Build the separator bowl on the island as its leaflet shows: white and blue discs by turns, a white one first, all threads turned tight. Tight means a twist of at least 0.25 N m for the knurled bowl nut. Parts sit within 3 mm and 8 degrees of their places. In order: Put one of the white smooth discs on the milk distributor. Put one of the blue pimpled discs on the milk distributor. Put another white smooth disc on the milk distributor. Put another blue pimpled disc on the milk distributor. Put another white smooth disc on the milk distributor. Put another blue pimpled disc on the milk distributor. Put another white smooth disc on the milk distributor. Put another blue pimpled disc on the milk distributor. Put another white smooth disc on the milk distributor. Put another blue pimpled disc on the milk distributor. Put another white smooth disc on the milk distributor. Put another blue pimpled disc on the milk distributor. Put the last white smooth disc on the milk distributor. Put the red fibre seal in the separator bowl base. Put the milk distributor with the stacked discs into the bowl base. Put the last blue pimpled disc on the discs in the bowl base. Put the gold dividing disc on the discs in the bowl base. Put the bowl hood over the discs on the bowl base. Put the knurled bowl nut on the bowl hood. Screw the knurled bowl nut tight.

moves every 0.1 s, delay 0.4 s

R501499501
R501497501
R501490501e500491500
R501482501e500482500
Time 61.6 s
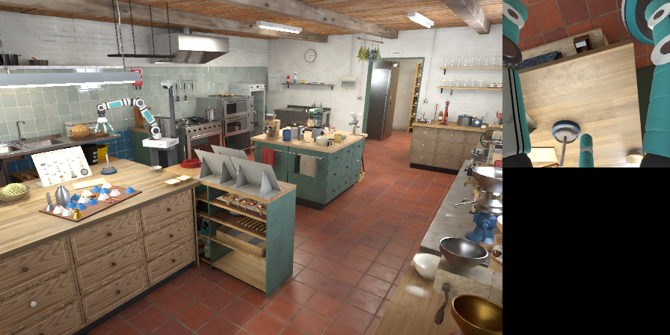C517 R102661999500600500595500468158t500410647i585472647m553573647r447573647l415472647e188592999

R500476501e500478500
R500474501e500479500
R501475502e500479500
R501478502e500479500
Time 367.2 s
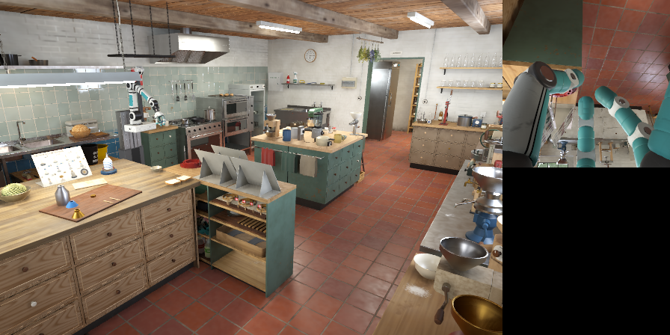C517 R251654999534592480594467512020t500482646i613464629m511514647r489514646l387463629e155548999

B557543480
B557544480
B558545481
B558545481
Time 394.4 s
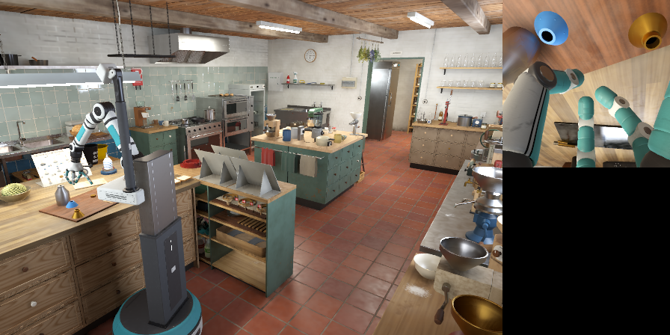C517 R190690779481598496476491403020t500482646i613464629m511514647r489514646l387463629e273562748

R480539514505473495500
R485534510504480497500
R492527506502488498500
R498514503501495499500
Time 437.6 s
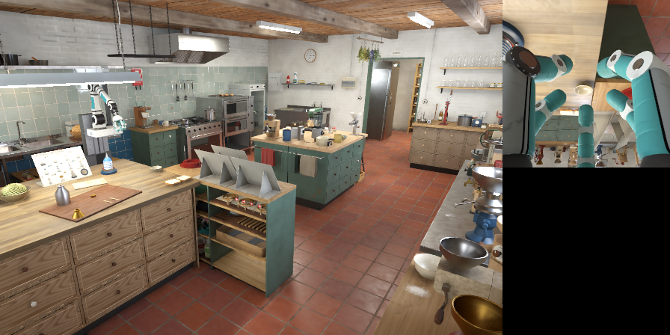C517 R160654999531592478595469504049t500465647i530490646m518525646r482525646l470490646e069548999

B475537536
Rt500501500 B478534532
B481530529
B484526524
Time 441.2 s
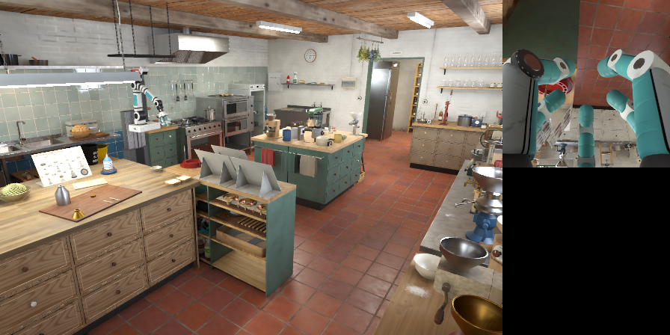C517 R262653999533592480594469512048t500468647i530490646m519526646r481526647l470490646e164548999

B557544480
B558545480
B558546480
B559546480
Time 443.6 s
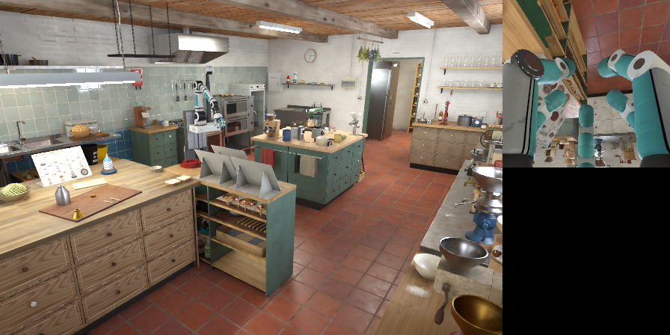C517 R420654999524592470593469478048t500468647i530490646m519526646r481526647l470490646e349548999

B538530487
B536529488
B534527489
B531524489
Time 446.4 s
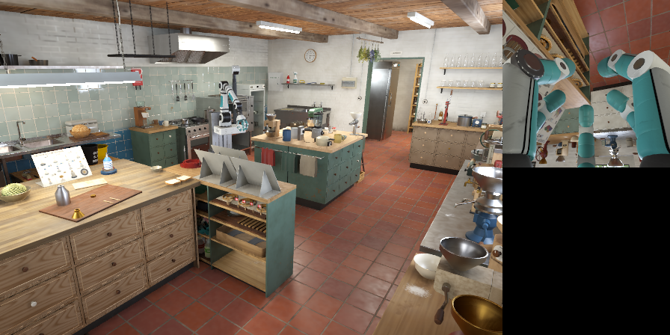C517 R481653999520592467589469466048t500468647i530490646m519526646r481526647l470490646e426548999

B530516498
B532517498
B534518498
B536518498
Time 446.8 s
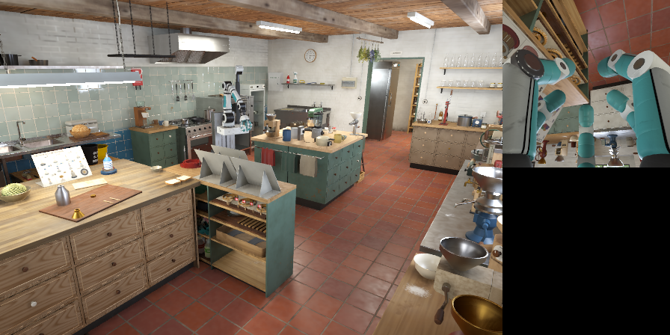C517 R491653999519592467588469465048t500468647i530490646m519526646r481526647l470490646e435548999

B538519498
B540521498
B542522498
B544522497
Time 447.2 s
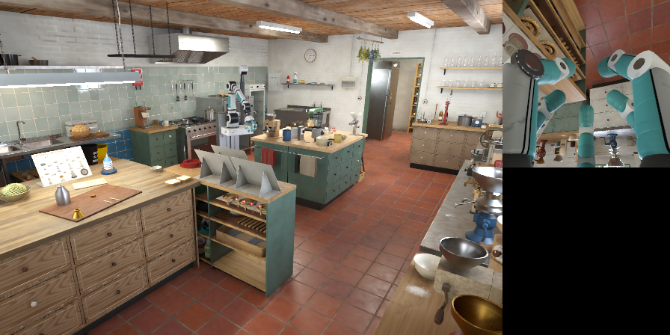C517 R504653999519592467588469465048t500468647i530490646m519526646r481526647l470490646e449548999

B545523497
B546524498
B548525498
B550526497
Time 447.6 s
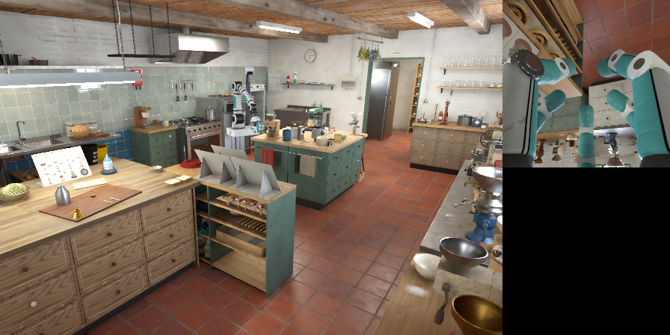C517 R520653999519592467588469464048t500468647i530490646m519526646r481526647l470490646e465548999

B551527497
B552527497
B553527497
B554528497
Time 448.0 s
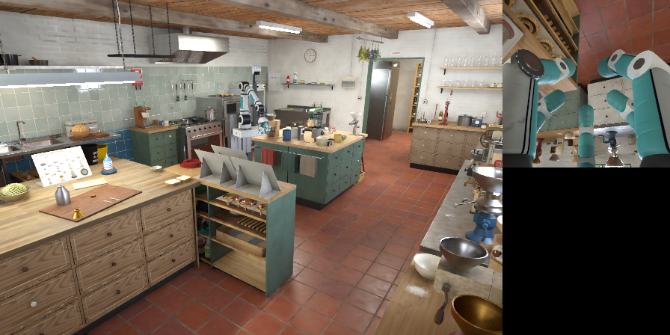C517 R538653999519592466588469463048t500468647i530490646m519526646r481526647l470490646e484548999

B555528496
B556529496
B557529497
B557530497
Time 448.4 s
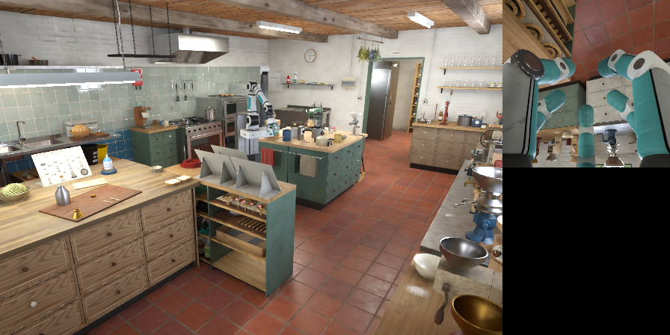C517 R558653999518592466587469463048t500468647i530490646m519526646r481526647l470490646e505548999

B558530497
B559530497
B559530497
B559530496
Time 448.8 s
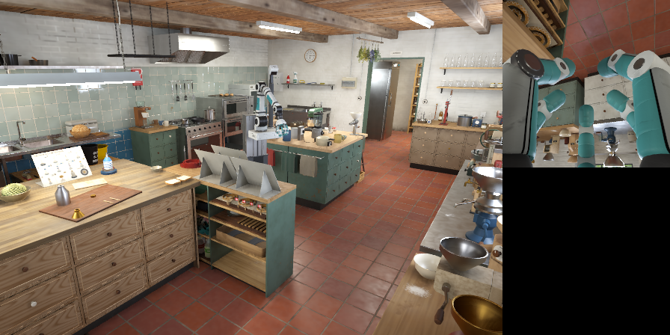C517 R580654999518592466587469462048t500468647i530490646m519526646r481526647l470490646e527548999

B559530496
B559531497
B559531497
B559530496
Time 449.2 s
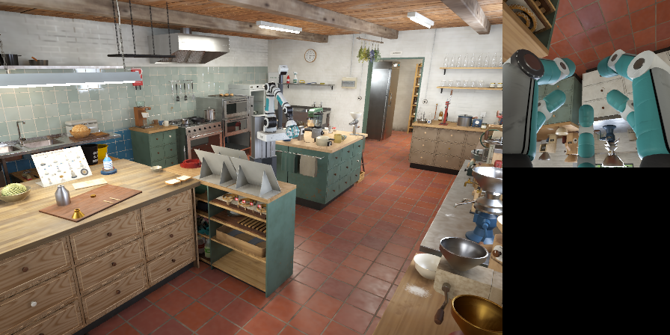C517 R602654990518592466587469461048t500468647i530490646m519526646r481526647l470490646e551548999

B559530496
B558530497
B558530497
B558530497
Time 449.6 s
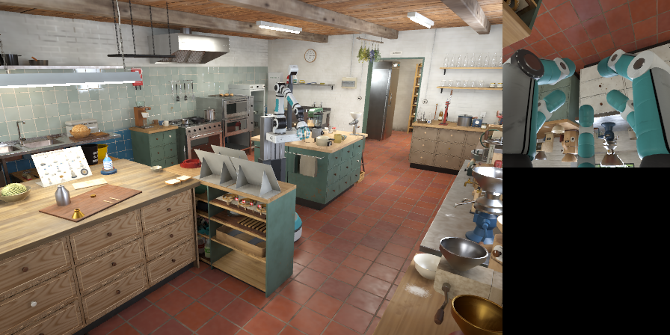C517 R625654972517592466586469460048t500468647i530490646m519526646r481526647l470490646e574548999

B557530497
B556529497
B555528497
B554528497
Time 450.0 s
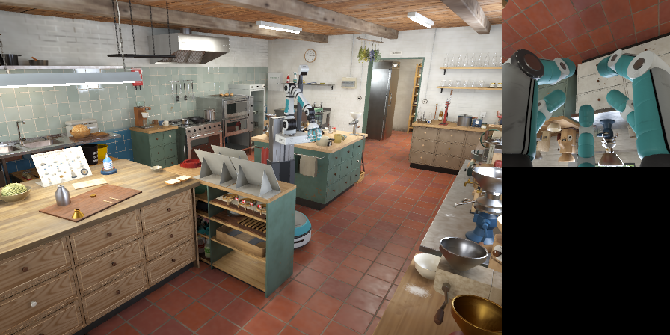C517 R646654953517592466586469459048t500468647i530490646m519526646r481526647l470490646e597548999

B553527496
B552526497
B551526497
B549526497
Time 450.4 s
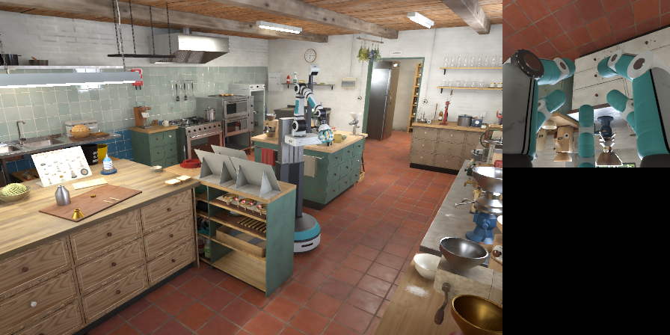C517 R667654935516592465585469458048t500468647i530490646m519526646r481526647l470490646e619548999

B548525497
B546524497
B545523498
B543522498
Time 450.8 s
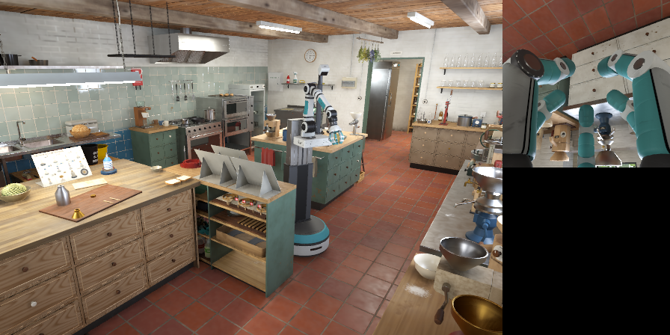C517 R686654918516592465585469457048t500468647i530490646m519526646r481526647l470490646e639548999

B542522498
B540521497
B538520497
B536519498
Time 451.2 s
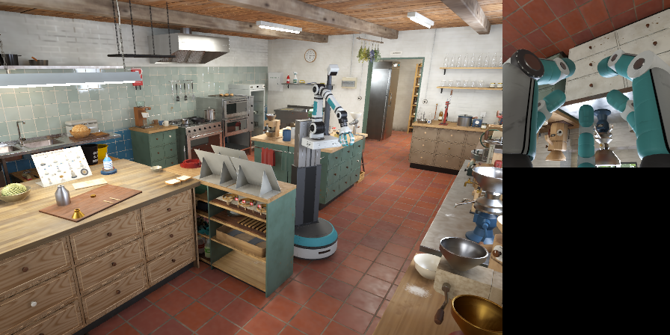C517 R703654903516592465585469457048t500468647i530490646m519526646r481526647l470490646e657548999

B534517498
B532516498
B530516499
B528515499
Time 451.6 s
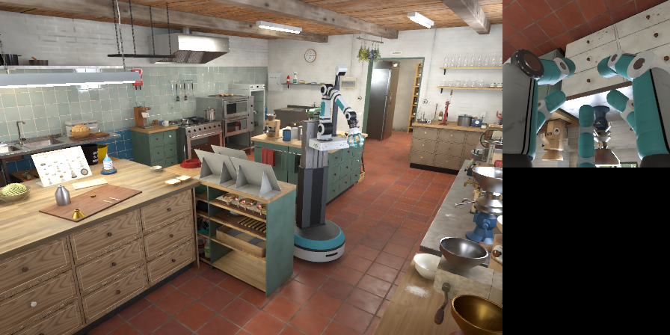C517 R717654889516592465584469456048t500468647i530490646m519526646r481526647l470490646e673548997

B526513498
B523512498
B521511499
B519510499
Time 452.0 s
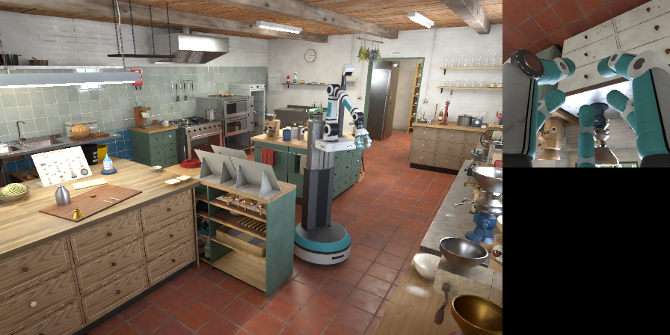C517 R729654879515592465584469455048t500468647i530490646m519526646r481526647l470490646e685548986

B516508499
B514507499
B512506500
B509505500
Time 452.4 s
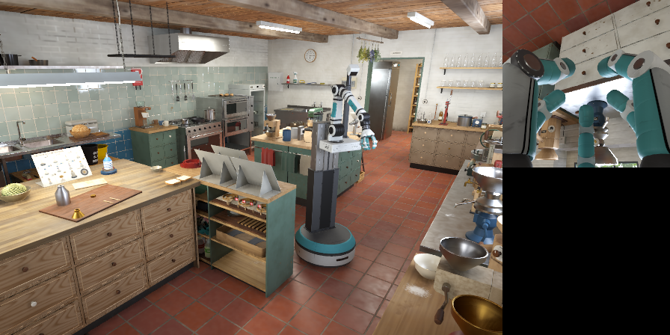C517 R737654871515592465584469455048t500468647i530490646m519526646r481526647l470490646e694548978

B507503499
B504502499
B502501500
hold
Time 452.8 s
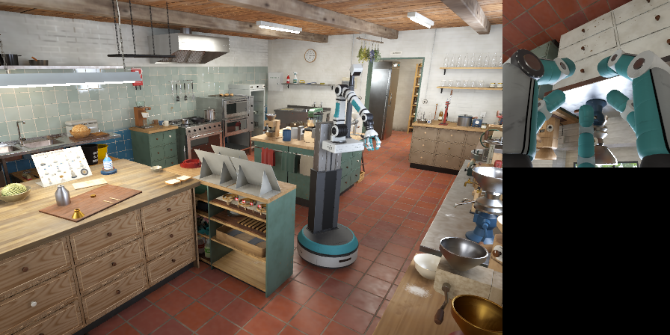C517 R742654867515592465584469455048t500468647i530490646m519526646r481526647l470490646e699548973

hold
hold
B501500499
B504500497
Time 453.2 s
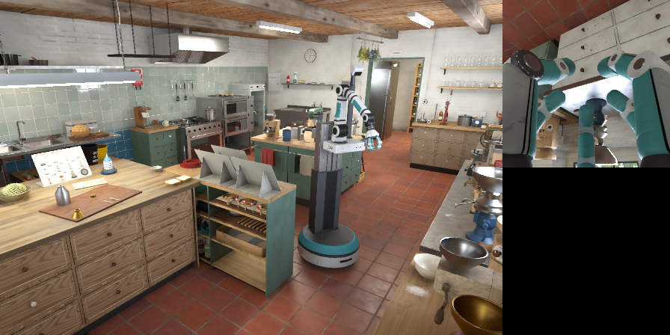C517 R743654865515592465584469455048t500468647i530490646m519526646r481526647l470490646e701548972

B508501494
B511501491
B514502488
B518502486
B521502483
